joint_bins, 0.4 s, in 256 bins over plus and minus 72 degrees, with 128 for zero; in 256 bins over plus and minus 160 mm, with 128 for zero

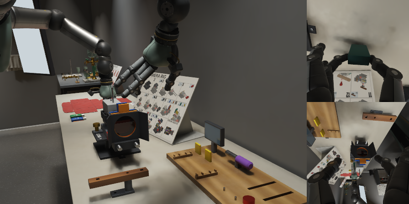R joints 126 76 -126 107 -71 31 -55, 457 -349 279, 0 47 -88, -100 0 1, 79, tips 0 -49 145, 23 101 131, 0 48 147, -23 102 129. L joints 94 36 -125 91 -58 3 51, 540 249 68, 0 0 -100, 7 100 0, 42, tips 0 33 144, 23 -80 144, 0 -27 146, -23 -81 144. Torso joints 879. Base. Camera 72 -1022 406, 48 85 -21, 86 -50 -5

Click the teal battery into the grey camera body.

128 128 128 128 128 128 128 161 128 128 128 128 128 128 128 128 128 128 128 128 143 127 126 142 122 134 105 56 128 128 128 128 129 128 128 128 128 128 130 129 128 128 128 128
